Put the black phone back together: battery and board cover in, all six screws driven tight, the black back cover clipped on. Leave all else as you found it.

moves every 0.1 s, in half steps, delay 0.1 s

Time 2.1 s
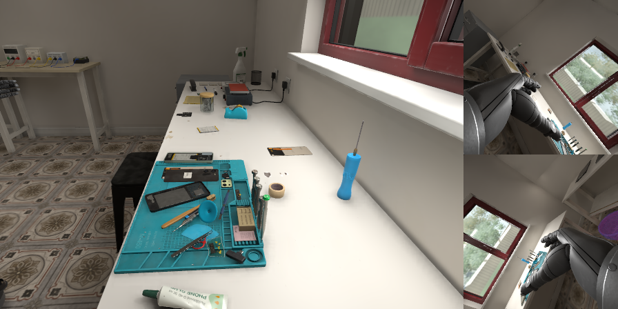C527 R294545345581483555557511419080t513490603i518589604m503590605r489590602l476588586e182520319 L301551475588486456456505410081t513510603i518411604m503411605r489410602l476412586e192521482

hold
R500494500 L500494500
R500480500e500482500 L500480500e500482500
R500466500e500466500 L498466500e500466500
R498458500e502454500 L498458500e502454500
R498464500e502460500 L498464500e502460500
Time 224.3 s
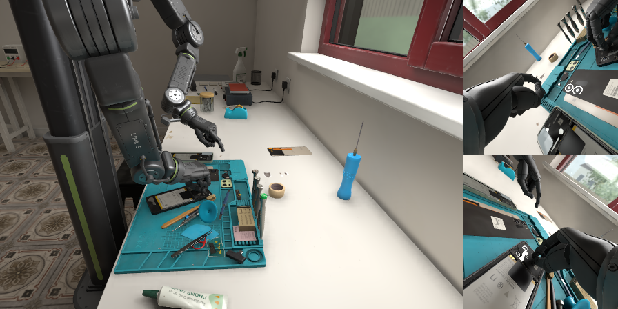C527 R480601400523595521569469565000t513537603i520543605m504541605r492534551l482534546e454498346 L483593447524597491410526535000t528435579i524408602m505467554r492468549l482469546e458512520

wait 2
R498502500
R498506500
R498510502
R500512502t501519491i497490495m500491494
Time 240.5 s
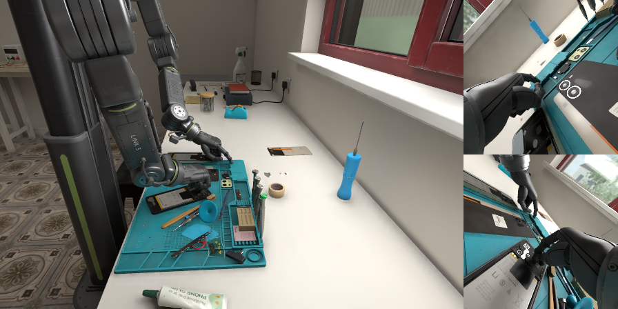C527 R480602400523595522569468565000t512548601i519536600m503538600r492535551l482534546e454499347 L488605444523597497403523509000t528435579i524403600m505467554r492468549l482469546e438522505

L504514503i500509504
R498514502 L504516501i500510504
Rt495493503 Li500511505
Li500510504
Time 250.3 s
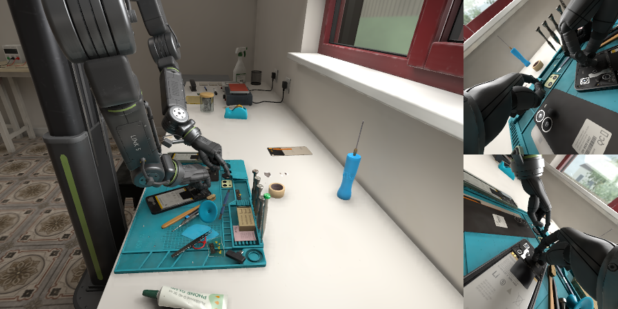C527 R479602400523595522569468565000t511548601i519536599m503538600r492535551l482534546e454499347 L488603426524597490410526535000t528435579i523409603m505467554r492468549l482469546e441521497

hold
Li498482490
hold
Li496493495
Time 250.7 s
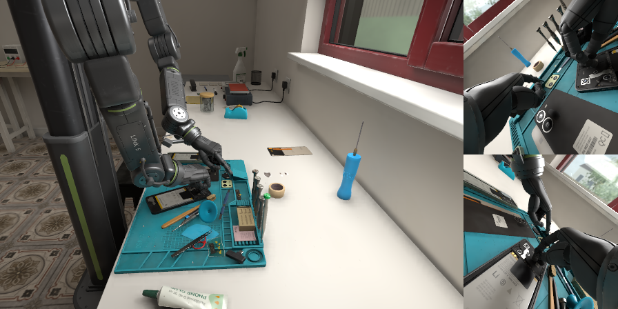C527 R479602400523595522569468565000t511548601i519536599m503538600r492535551l482534546e454499347 L489603426524597490410526535000t528435579i525395596m505467554r492468549l482469546e441521496

R498514502 Li496496497
Li496497498
L506508503i496499499
Ri504505503 L506512503i496500500
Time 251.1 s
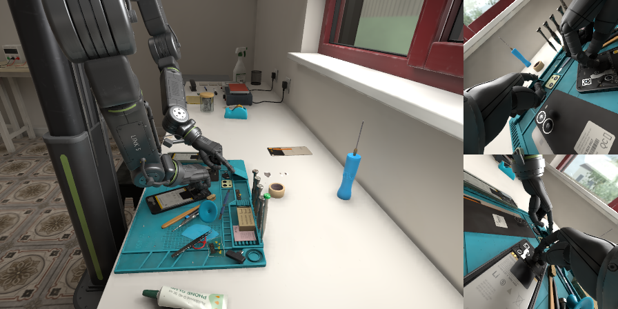C527 R479602400523595522569468565000t511548601i519536599m503538600r492535551l482534546e454499347 L489602426525596490410527535000t528435579i525393595m505467554r492468549l482469546e441521497

L509512506i496502501
L515510508502498502500i496502501
L519506509i496502501
L521500509i495503501
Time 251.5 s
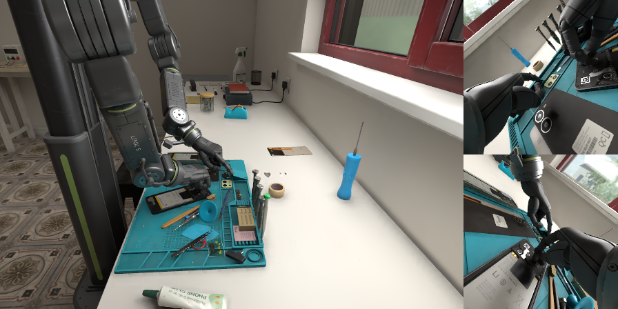C527 R479602400523595522569468565000t511549601i519536599m503538600r492535551l482534546e454499347 L489604427525596490410527535000t528435579i524397597m505467554r492468549l482469546e442521496

Rt498506497i502500502m499497500 L515492504i500510505
Rt502522484i499492498m498490495 L512482504i502509505
Rt506531470i497487495m498485491r499500498l500500498 L512476502
Rt506527474i497487494 L514474502
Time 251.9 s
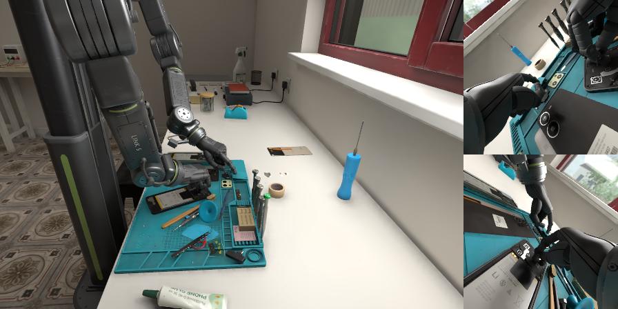C527 R479602400523595522569468565000t512555598i517535599m504536599r492535551l482534546e454499347 L492602427524597491410526534000t528435579i523406601m505467554r492468549l482469546e443520497

Rt506522478i498486492m498488492 L520474501
Rt506521480i498486492m498489493r500501498l500501498 L524476502
R500514498i497487493 L528478502i500501500
Rt506521480i497487493 L530480503
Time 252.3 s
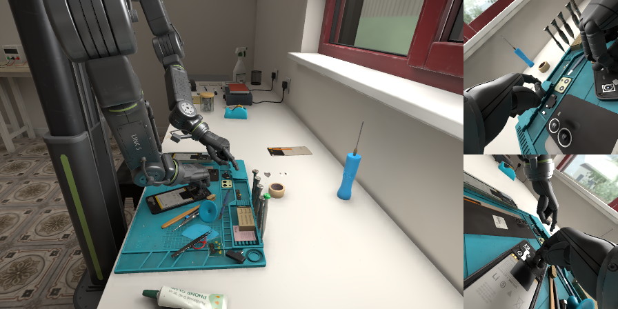C527 R479602400523595522569468565000t512557595i517533599m504532598r491535548l482534544e454499347 L495598428524597491410526534000t528435579i524407602m505467554r492468549l482469546e445520500

R498514498t505518485i498489494m498492494r500501498l500501498 L532484501
Rt503512491i499493497m498496497 L532486501
Rt501505496i500498500m498499499r500501498 L532490501
Rt500498501i502501501m498503501r500501498l500501499 L528494502
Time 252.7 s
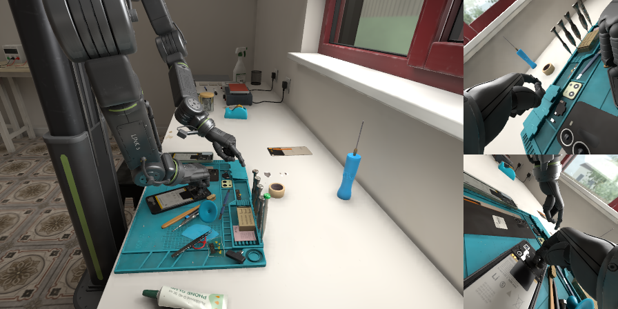C527 R479602400523595522569469565000t513556596i517534600m504532598r491536546l481536542e454499347 L500596428524597491410526534000t528435579i524408602m505467554r492468549l482469546e447519500

Rt497491505i504504502m498507503l500501499 L520498503
Rt496485508i504507503m498509504 L510496502
Rr500499502l501499502 L496492501
Ri504507503r500499503l501498503 L484482501
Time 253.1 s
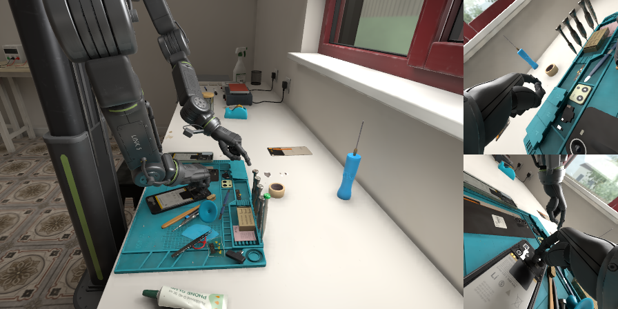C527 R480602400523595522569468565000t511551600i518534600m503537600r492537545l481537541e454499347 L503595428524597491410525534000t528435579i524408602m505467554r492468549l482469546e448518500

Rt498491504r500499504l501498504 L475472506
Ri504507503r500499503 L473462514
Rr500499502l500499502 L478454521
L486454524e504494551
